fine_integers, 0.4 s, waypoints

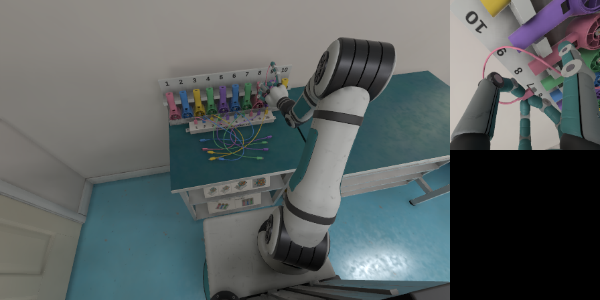R 721 -139 203, 97 22 -7, -22 98 -2, 11, tips 0 -14 132, 89 -29 146, 7 11 132, -8 11 132, -88 -28 145. Base. Head -10 56. Camera 14 173 756, 55 -10 -83, -17 -99 0
72056,-13939,20261,-1961,16341,1530,1084,0,-1353,13216,8868,-2928,14555,697,1140,13215,-763,1097,13207,-8841,-2840,14522,0,0,0,-1719,9730

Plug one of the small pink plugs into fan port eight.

72541,-13844,20329,-1941,16311,1527,0,0,-162,12311,8901,-2874,14516,560,134,12569,-342,171,12464,-8925,-2865,14463,4,-58,-1,-1724,9730
